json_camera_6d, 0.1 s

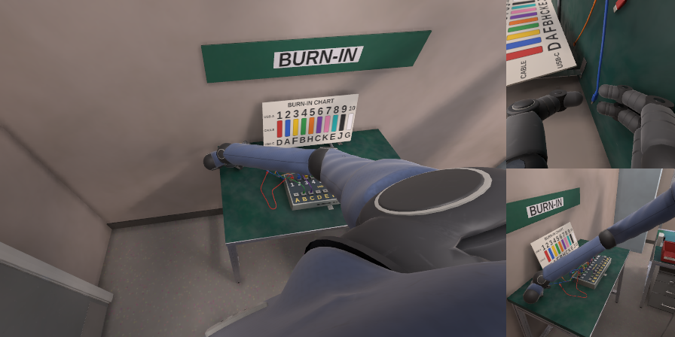R -26 -80 1238, 61 -19 77, -35 81 47, 22, tips 0 -23 159, 15 22 160, -15 21 160. Base. Head -35 50. Camera 951, 0 -64 -77
{"arm": {"position": [-0.026, -0.080, 1.238], "rotation": [0.715, 0.556, -0.424, -0.350, 0.810, 0.471], "gripper": 0.022, "thumb": [0.000, -0.023, 0.159], "index": [0.015, 0.022, 0.160], "middle": [-0.015, 0.021, 0.160]}, "base": [0.000, 0.000, 0.000], "head": [-0.610, 0.874]}

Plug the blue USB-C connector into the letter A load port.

{"arm": {"position": [-0.026, -0.080, 1.238], "rotation": [0.715, 0.556, -0.424, -0.350, 0.810, 0.472], "gripper": 0.023, "thumb": [0.000, -0.024, 0.159], "index": [0.015, 0.021, 0.160], "middle": [-0.015, 0.021, 0.160]}, "base": [0.000, 0.000, 0.000], "head": [-0.607, 0.873]}
